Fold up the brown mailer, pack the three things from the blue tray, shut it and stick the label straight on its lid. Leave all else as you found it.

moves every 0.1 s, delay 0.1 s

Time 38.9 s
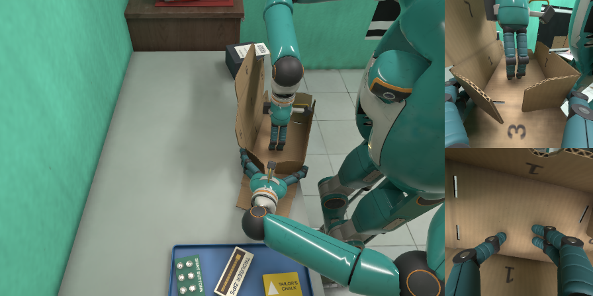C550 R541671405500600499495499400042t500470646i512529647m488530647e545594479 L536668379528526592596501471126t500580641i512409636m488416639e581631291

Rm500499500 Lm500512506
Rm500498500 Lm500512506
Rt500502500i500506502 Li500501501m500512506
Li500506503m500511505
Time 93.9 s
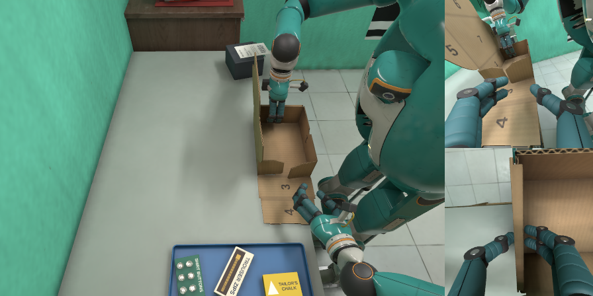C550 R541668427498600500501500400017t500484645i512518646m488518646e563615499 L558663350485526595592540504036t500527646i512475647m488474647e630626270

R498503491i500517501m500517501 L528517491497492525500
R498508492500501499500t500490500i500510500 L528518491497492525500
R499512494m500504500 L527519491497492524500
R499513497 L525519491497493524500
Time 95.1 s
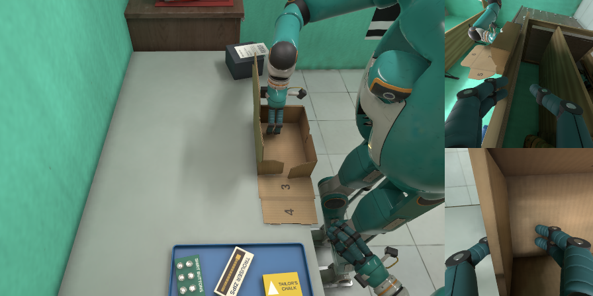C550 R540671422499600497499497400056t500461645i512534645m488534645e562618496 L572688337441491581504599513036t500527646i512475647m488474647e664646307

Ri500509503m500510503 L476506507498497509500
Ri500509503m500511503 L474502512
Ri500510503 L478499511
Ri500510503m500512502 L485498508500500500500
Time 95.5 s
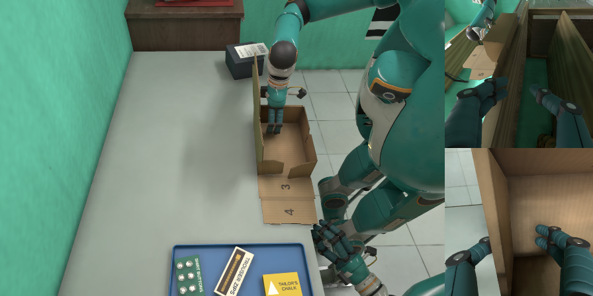C550 R540671423499600497499497400057t500461645i512535646m488535646e562618496 L563690340440486579492599511036t500527646i512475647m488474647e655652312

Ri500511503m500512502 L492499504
Ri500511503m500513502 L496500501
Ri500512503
Rm500513502
Ri500512502
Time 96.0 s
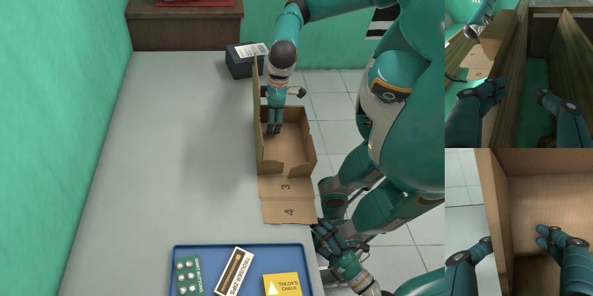C550 R540671423500600497499497400058t500461645i512536647m488537647e562618496 L560690342440486579492599511036t500527646i512475647m488474647e653654313

Ri500513502m500513501
Rm500513501 L498499499
Ri500513502m500514501 L498499498
Ri500514502
hold
Ri500515502
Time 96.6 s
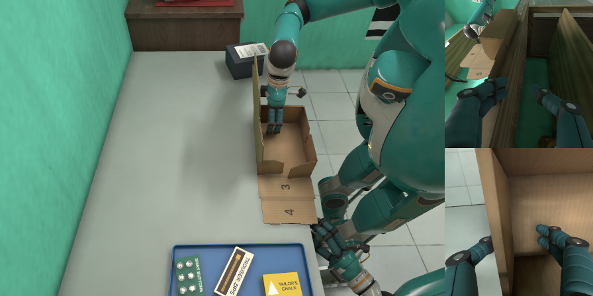C550 R540671423500600497499497400060t500461645i512536647m488540647e562618496 L560689341440486579492599511036t500527646i512475647m488474647e653654313

Rm500511501
R500511499 L499498500
R500510499i500516501m500510500 L500493500499500500500
R500509499 L500484500497501498500
Ri500516501m500509500 L499475499495502496500m500499500e516488484
Ri500516501m500505500 L498470499493503495500e517484478
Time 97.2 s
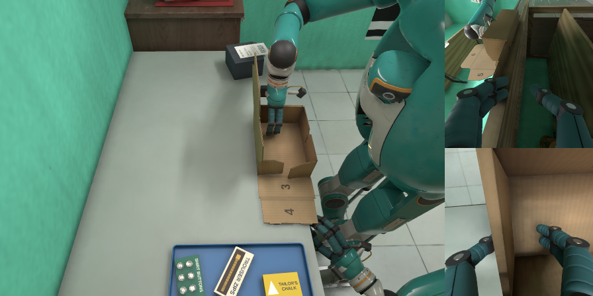C550 R540671423500600497499497400062t500461645i512537647m488543647e562618496 L560686342440488579493599509035t500527646i512475647m488475647e656652312

Rm500502501 L495466499491504494500e513481471
Ri500517501m500500501 L494467502489505493500e506480466
Rm500499501 L493469506488506493500m500498500e499478461
Rm500497501 L492471510488507493500i500499500
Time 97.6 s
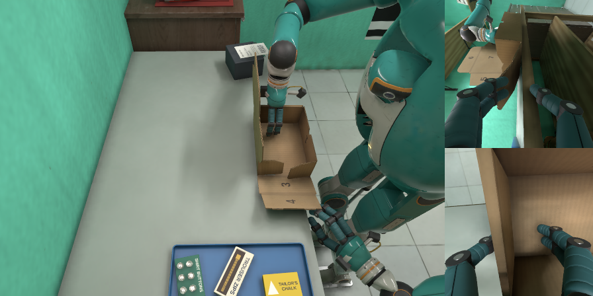C550 R540671423500600498499498400063t500461645i512538646m488545647e562618496 L559674342444502583501600498035t500527646i512475647m488475647e661644299

Ri500508501m500496500 L491472512487509493500i500498500
Ri500502501m500495500 L492475515487510493500i500497500m500501500
Ri500499501m500494500 L491477519487511493500m500501500
Ri500497501m500492500 L488479524488512494500i500496501
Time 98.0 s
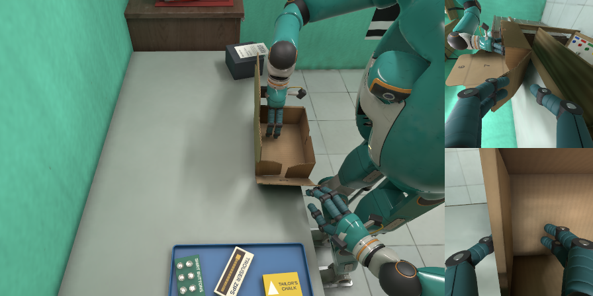C550 R540671422499600497499497400069t500461645i512550647m488545647e562618496 L556662347458527587511596475035t500527646i512476646m488474647e653634281

Ri500495501m500491500 L487482528489513495500
Ri500493501m500491500 L486485531489514496500
Ri500491501m500490500 L485489532490515497500
Ri500490501m500490500 L484494531490515499500
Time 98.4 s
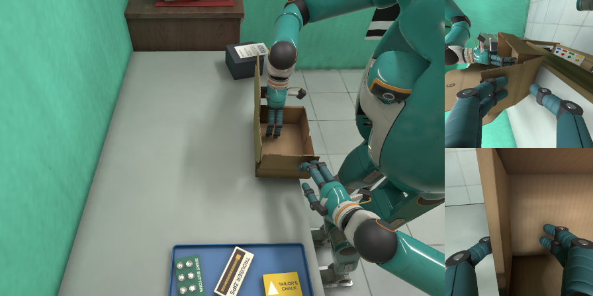C550 R540671422499600497499497400067t500461645i512548647m488542647e562618495 L551655358477545586511589456036t500527646i512475647m488475647e629628270

Ri500488501 L484498529489514501500
Ri500487501m500491500 L487501524488511504500
Ri500486500m500492500 L490503518486508506500
Ri500487500 L494505513485505507500i500497501
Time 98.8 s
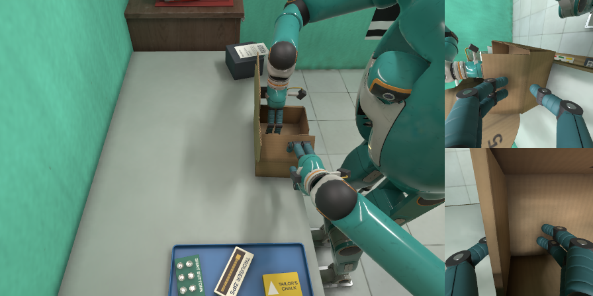C550 R540671422499600497499497400062t500461645i512544647m488536647e562618495 L545653370493558581500581441036t500527646i512474646m488475647e605627274

Ri500487500m500497500 L496506510484502506500
Ri500486500m500498500 L498507508483499504500
Ri500485500m500499500 L499508507482498503500
Rm500500501 L500509507481497502500i500501500
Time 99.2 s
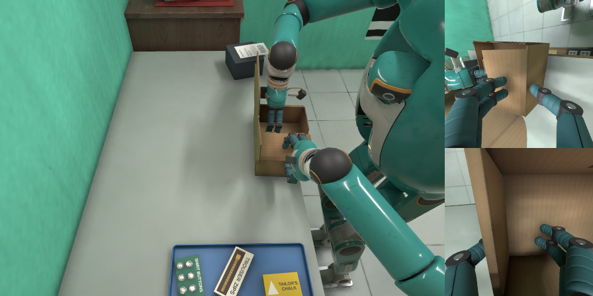C550 R540671421499600497499497400060t500461645i512543647m488534647e562618495 L544656373491575565491565424037t500527646i512472647m488475647e593625277

Ri500484499m500501500 L500509506481496502500
Ri500483499 L499509506482496502500
Ri500482499m500502500 L499511506482497501500i500502500
Rm500503500 L499512505481497500500
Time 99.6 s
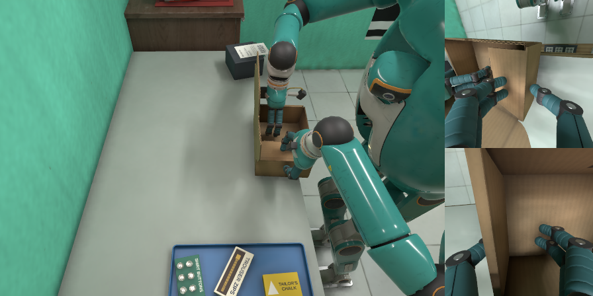C550 R540671422499600497499497400059t500461645i512540646m488535646e562618495 L543660375486590542493541409037t500527646i512472647m488475647e581625284

Ri500484499 L498512504481497499500i500503500
Ri500484499m500504500 L496511504482498497500
Rm500504501 L493509504483498495500i500504500
Ri500486500 L493507503486498494500
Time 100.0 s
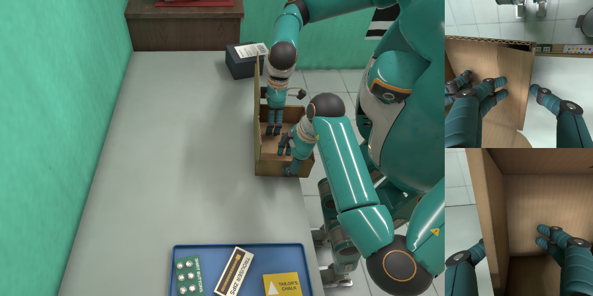C550 R540671422499600497499497400058t500461645i512537646m488536646e562618495 L543664376486598516497516401036t500527646i512473647m488475647e569624297

Ri500488500m500504501 L494504502490499495500e483490517
L496502501494500497500e489490509
Ri500489500m500504501 L498501500e495494503
Rm500505501 Li500503499
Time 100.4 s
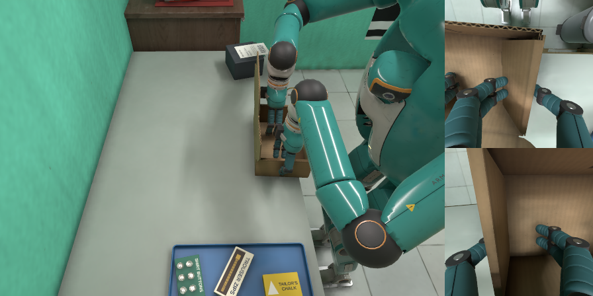C550 R540671422499600497499497400058t500461645i512536646m488536646e562618495 L540666376493600501499500400036t500527646i512474647m488475647e561621305

Ri500490500 Lm500499500
hold
Ri500491501 L498502500t500494500i500501500m500501500
Rm500506501 L497503500500501499500m500501500
Ri500492501 L494505499500501498500t500499500
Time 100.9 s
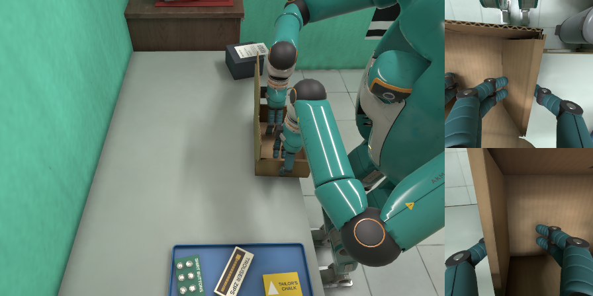C550 R540671422499600497499497400058t500461645i512536646m488537646e562618495 L540666376493600500499500400035t500526646i512474647m488474647e561620305

L491508499500502497500t500495498i500506499m500505499
Ri500493500 L491509499500503497500t500494497i500507498m500506498
L493507498499502497500t500493498i500508499m500507499
Ri500494500 L495504497t500494498m500505499
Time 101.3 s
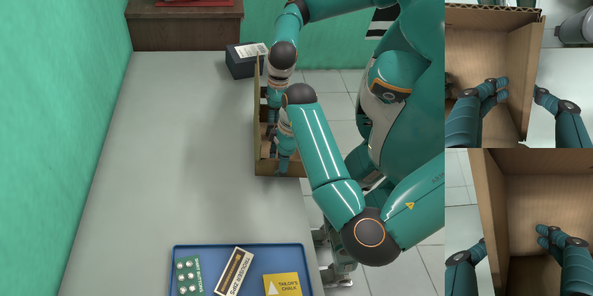C550 R540671422499600497499497400059t500461645i512536647m488539647e562618495 L538668375497600501496500400029t500523645i512477646m488477646e561620305

Ri500495501 L497502497t500494499i500506499m500504500
L499502496t500493498i500507498m500505499
Ri500495501 L499502496i500508498m500507499
Ri500495501m500503500 L498502495500500500500t500493498i500510497m500508498
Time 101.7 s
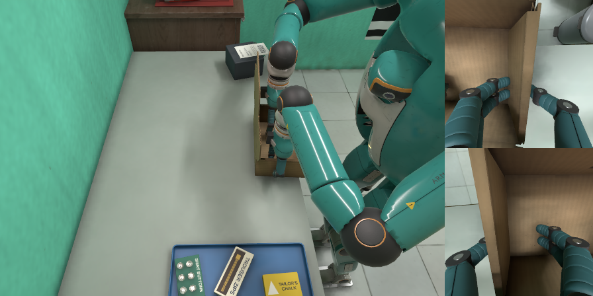C550 R540671422499600497499497400060t500461645i512536647m488539647e562618495 L537669374498600500496500400023t500519644i512479646m488479646e561620305

Ri500496501m500502500 Li500511497m500509498
Lt500493498m500510497
L499502496499500500500i500512496
Ri500496501m500501500 Lt500492497i500513496m500511497
Ri500497501 Lt500492497i500514496m500512497
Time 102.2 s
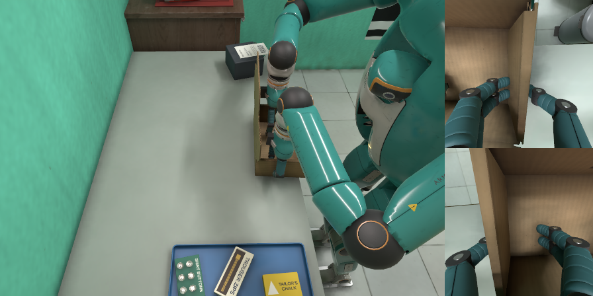C550 R540671422499600497499497400060t500461645i512537646m488540647e562618495 L537669374498600501495501400021t500517644i512479646m488479646e561620304

Rm500500501 Lt500491496i500515495m500513496
Rm500499500 Lt500490496
Li500516495m500514496
Ri500498501 Lt500489495i500516494m500514495
Lt500488495i500517494m500515495
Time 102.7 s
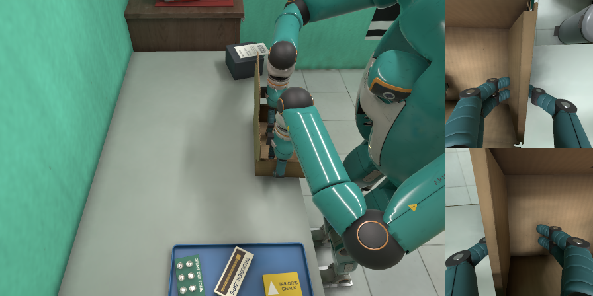C550 R540671422499600497499497400060t500461645i512537646m488540647e562618495 L537669374498600501495501400020t500516644i512479646m488479646e561620304

Rm500498500 Li500518494m500516495
Lt500487495
Ri500499501m500497500 Lt500486494i500519493m500517494
Lt500485494
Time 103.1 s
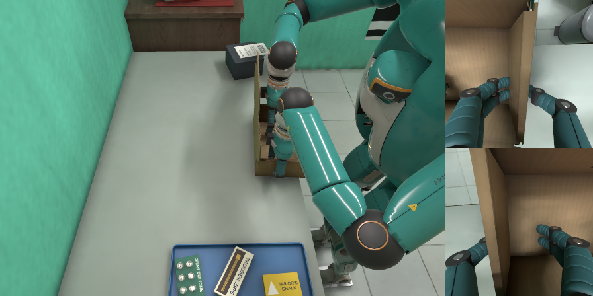C550 R540671422499600497499497400060t500461645i512537646m488540647e562618495 L537669374498600501495501400019t500516644i512480646m488480646e561620304

hold
Rm500496500 Lt500484493i500520492m500518493
Ri500500502 Lt500483492i500521492m500519493
Rm500496501 Lt500482492
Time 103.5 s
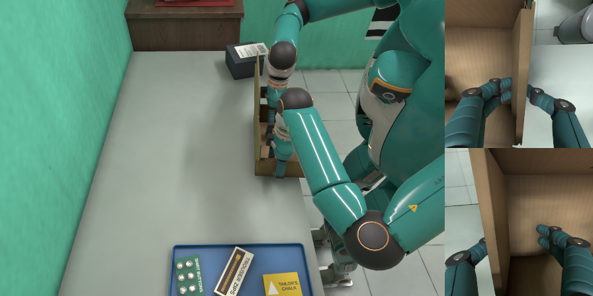C550 R540671422499600497499497400060t500461645i512536646m488540646e562618495 L537670373498600501495501400012t500513643i512484644m488485644e561620304

Ri500501502m500496501 Lt500482492i500517493m500516494
Rm500496501 Lt500483492i500515494m500513495
Ri500502502 L499500501t500482491i500516494m500514495
Ri500503502m500495500 Lt500481490i500517493m500515494
L499500501t500479489i500518492m500516493
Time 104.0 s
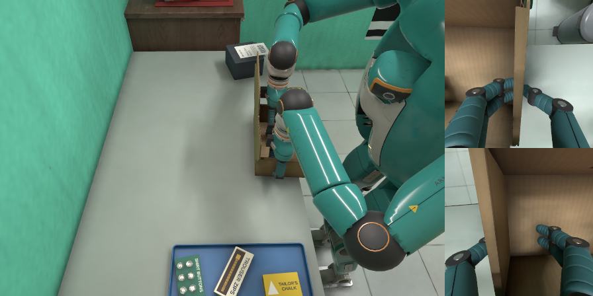C550 R540671422499600497499497400059t500461645i512536647m488539647e562618495 L537670373498600500495500400004t500510642i512490644m488490644e562620303

hold
R502507503t500498500i500506501m500497500 Lt500480490i500516493
R502500503502500499500i500507501m500498500 Lt500485493i500513495m500511496
R504489501501501499500i500507501 Lt500488495i500510496m500508497
R505473499499502499500m500501500 Lt500491497i500508497m500507498
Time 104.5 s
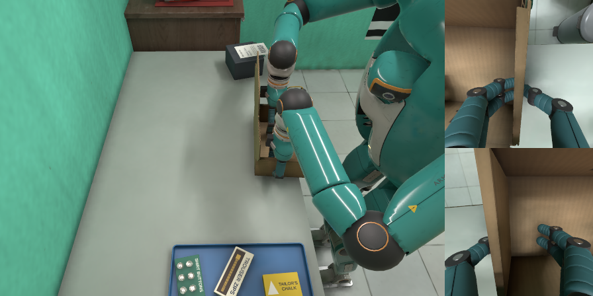C550 R540670423500600497499497400062t500460645i512541647m488537647e562618496 L537670373498600500495500400004t500511643i512490644m488490644e561620304

R509460498496505498500i500499499m500503499 Lt500492497i500507497m500506498
R515456498492511494500m500503500e500484512 Lt500493497m500505498
R519460498488515491500i500497499e503481519 Lt500494498i500506498
R518471497486518490500e509489521 Lm500504498
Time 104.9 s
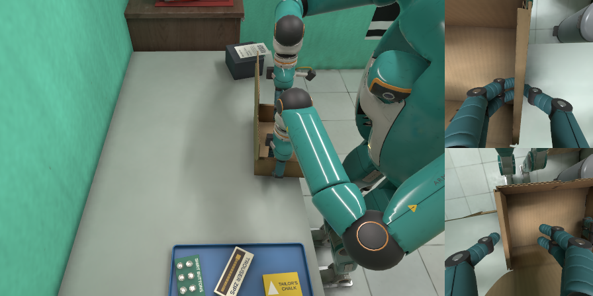C550 R545653422505599488487489401064t500459645i512541647m488539647e561613498 L536669373498600500495500400005t500511644i512489645m488489645e561620304

R515484495485519489500 Lm500505498
R511493493484518489500
R509499492484518489500
R509501491484518489500 Lm500505499
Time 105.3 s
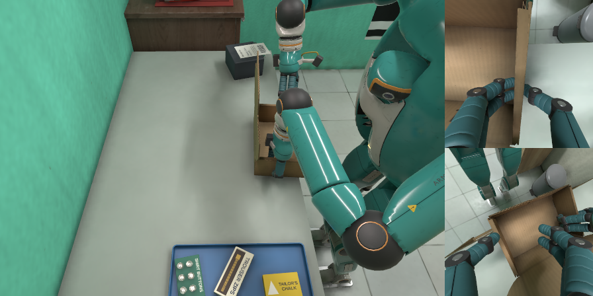C550 R551647419513592464458472413064t500459645i512540647m488540647e567612507 L537669373498600500495500400005t500511644i512489645m488489645e561620304

R509501491484519490500
R509501491484519490500 Lt500494498
R510501491484519490500
R510501491484518490500
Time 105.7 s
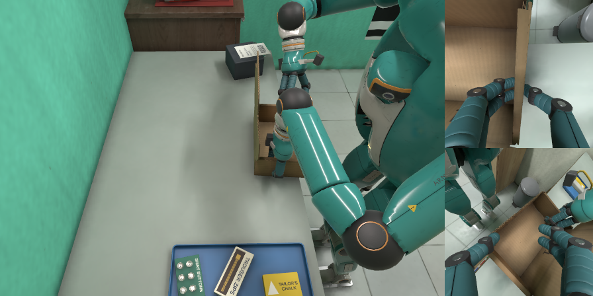C550 R555646414513579440432463437064t500459645i512540647m488540647e579620512 L537669373498600500495500400005t500511644i512489645m488489645e561620304

R510502490484519490500
R509502488484519490500
R508502486484518491500
R507503483484518491500
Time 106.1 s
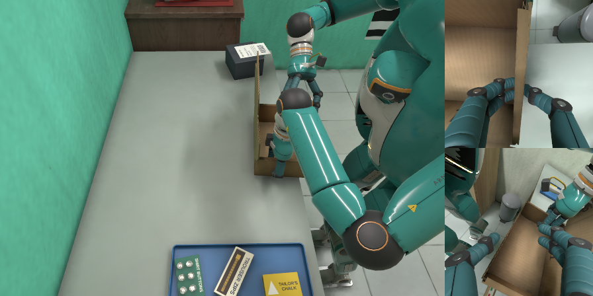C550 R559646409504561421413464468064t500459645i512540647m488540647e594628516 L537669373498600500495500400005t500511644i512489645m488489645e561620304

R507504481484519490500
R507505479484519490500
R507505478484519490500
R507504478484518490500e548530470
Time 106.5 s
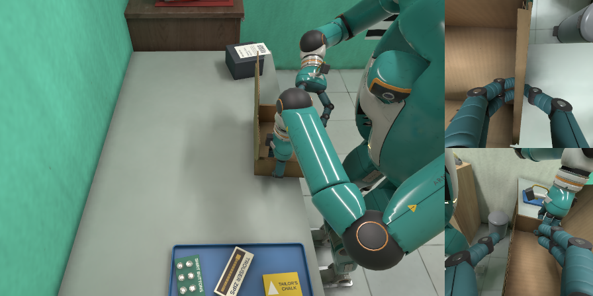C550 R561647400487542410404473501064t500459645i512540647m488540647e611639511 L537669373498600500495500400005t500511644i512489645m488489645e561620304

R506504475485518491500e549529463
R504505469486516492500e544527455
R502504463488514493500e537525447
R500505458491511494500
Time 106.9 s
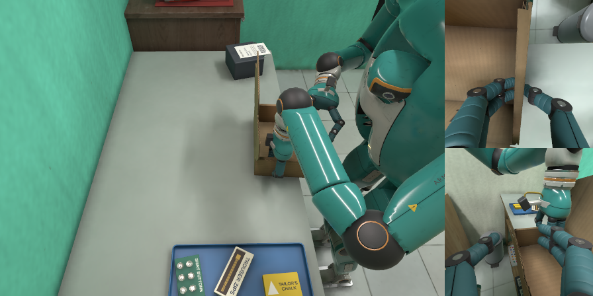C550 R563648388469524408405490529064t500459645i512540647m488540647e630651496 L537669373498600500495500400005t500511644i512489645m488489645e561620304

R499504459493509495500
R499503468495506496500
R499502481497504498500
R500501492
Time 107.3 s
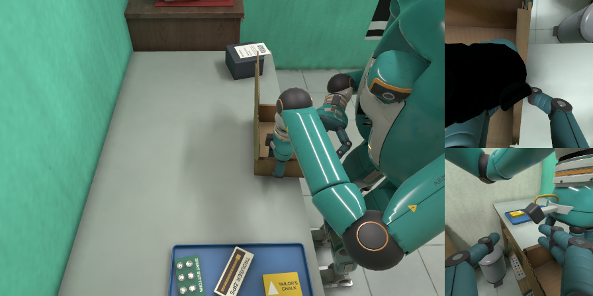C550 R562649373459517410409499541064t500459645i512540647m488540647e640658474 L537669373498600500495500400005t500511644i512489645m488489645e561620304

hold
hold
hold
R498501500
R497503499500501500500
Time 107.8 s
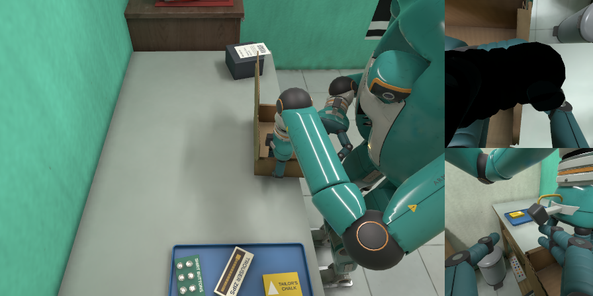C550 R562649372458517411409500542064t500459645i512540647m488540647e641659471 L537669373498600500495500400005t500511644i512489645m488489645e561620304

R498506499
R500509500
R500510500
R500510500
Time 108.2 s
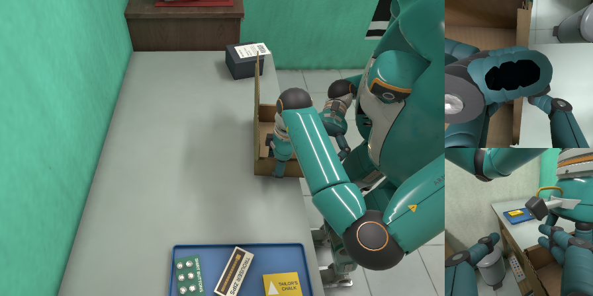C550 R561652372458517411410500543064t500459645i512540647m488540647e641659472 L537669373498600500495500400005t500511644i512489645m488489645e561620304

R500511500
R500513501
R501513501 Lm500506497
Rm500501500
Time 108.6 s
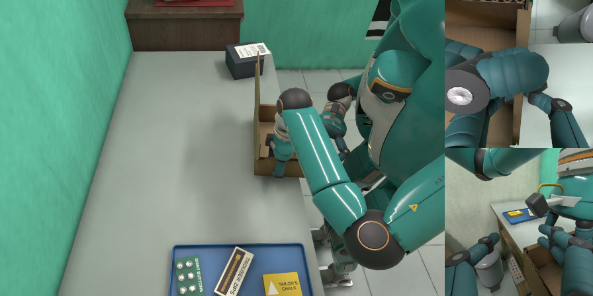C550 R561653372457515411410498543063t500459645i512540647m488539647e640658473 L537669373498600500495500400005t500511644i512489645m488489645e561620304

R501513500501500496500
Rm500501500
hold
R500511501t500504500i500496500m500496500 Lt500491497i500509497m500508497
R500507503t500512500i500488500m500488500 L500499500t500481491i500516493m500516493
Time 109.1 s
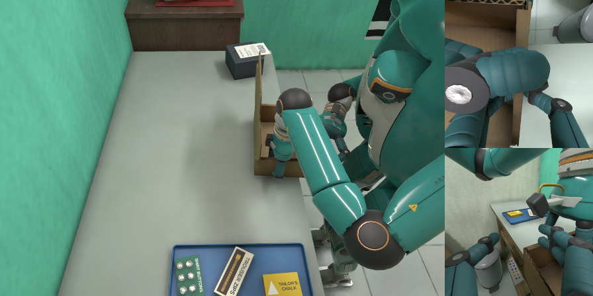C550 R561653372456515411410497544064t500459645i512540647m488540646e641658473 L537670373498600500495500400005t500511644i512489645m488489645e561620304

R501501506t500508499i500494499m500494500 Lt500474485i500522489m500522489
R503493515501499496500t500520496i500485498m500483498 L500498500t500474484i500523488
R503486525502497498500t500530489i500476493m500472493 L500498499t500474485m500522489
R498484530506493502500t500532487i500474492m500471491 L497498498
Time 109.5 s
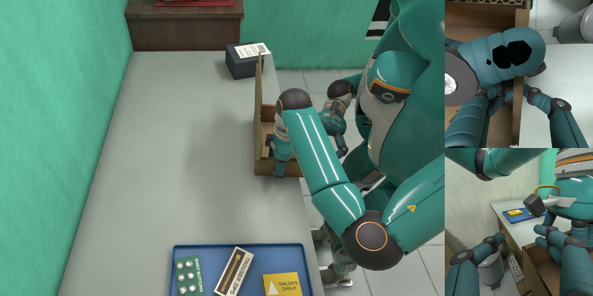C550 R561652373457516411410498543048t500468645i512532646m488535647e641658475 L537670373499600500495500400003t500510644i512490645m488490645e561620304

R491489528510488505500t500490504i500504502m500504502 L494500495t500474485
R484494521513483508500i500514505 L489501491500499500500
R478497514515481509500 L486501488
R474498510516480509500 L483501485500498500500
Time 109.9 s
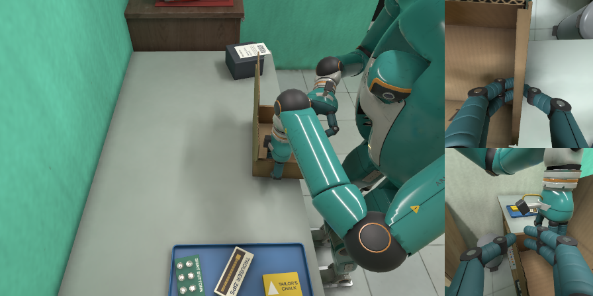C550 R559647386471527408404487526022t500481643i512520645m488520645e625654491 L535669371498600500496500400003t500510644i512490645m488490645e562619302

R472497508516479510500 L482501483500498500500
R471497507516478510500 L481501482500497500500
R471497507516479510500e437470499 L481500482
R472497508516479510500e445470494 L482500483499498500500
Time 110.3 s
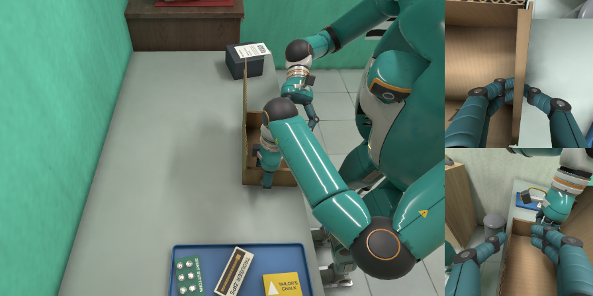C550 R548647390494546411405471491039t500471646i512527646m488527647e593643499 L527669364498600501499501400003t500510644i512490645m488490645e562617299

R475497508516479510500 L485501486499498500500
R479498506516480510500 L489500490
R482501503516481511500 L493502493500499500500
R486502500515481511500
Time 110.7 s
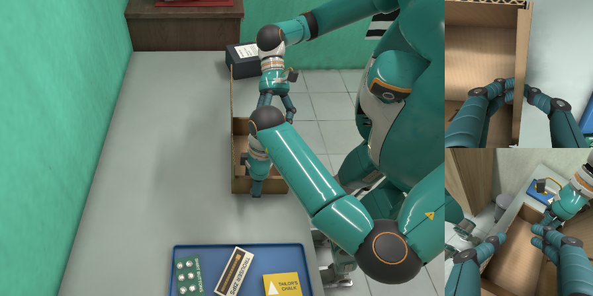C550 R538646393511566426418463455040t500471646i512527646m488527647e572629496 L521669358498600500501500400003t500510644i512490645m488490645e562614297

R489503499515481510500
R491504499516482510500
R491504499516482511500
R491504499516482511500 L500500500
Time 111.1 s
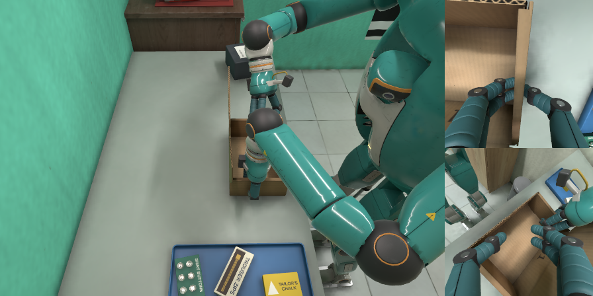C550 R533648394517583447441465427040t500471646i512527646m488527647e558619488 L520669357498600500502500400003t500510644i512490645m488490645e562614296

R490505499515482511500
R491504499515481511500
R491505499515482511500
R490510498515483510500
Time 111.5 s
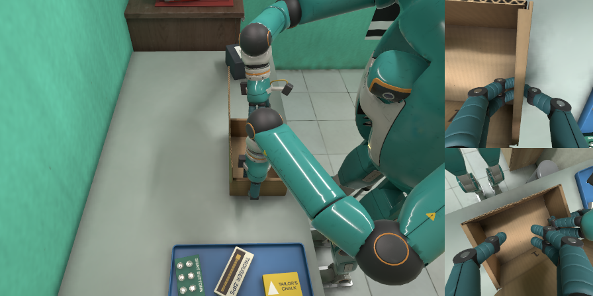C550 R528650394514595472469477408040t500471646i512527646m488527647e549610478 L520669357498600500502500400003t500510644i512490645m488490645e562614296

R489518498514485509500
R487529498511487508500
R486538498508490506500
R488539498506493505500
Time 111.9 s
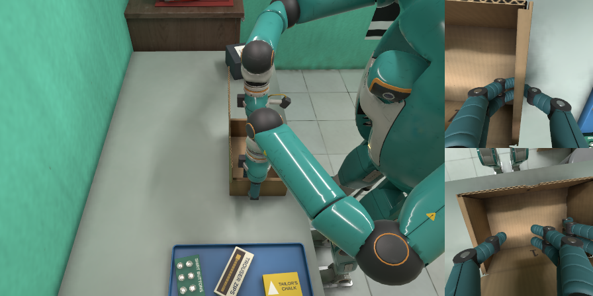C550 R523658394505600493494494400040t500471646i512527646m488527647e546606468 L520669357498600500502500400003t500510644i512490645m488490645e562614296

R492534498504495503500
R496522499
R498513500500499501500
hold
